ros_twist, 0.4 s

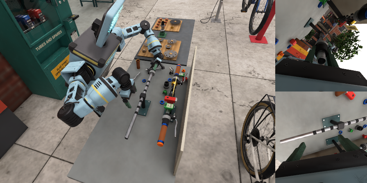R 429 -293 262, 14 18 -97, -1 98 18, 110. L 453 145 130, -2 -100 1, 50 0 87, 35. Base. Camera 696 -886 987, -25 65 -72, 95 30 -6

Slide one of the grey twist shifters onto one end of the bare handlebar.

right_twist: {linear: {x: 0.000, y: 0.000, z: 0.000}, angular: {x: 0.00, y: 0.00, z: 0.00}}
right_gripper: {position: 0.110}
left_twist: {linear: {x: 0.000, y: -0.002, z: 0.000}, angular: {x: 0.00, y: 0.00, z: 0.00}}
left_gripper: {position: 0.025}
cmd_vel: {linear: {x: 0.000, y: 0.000}, angular: {z: 0.000}}
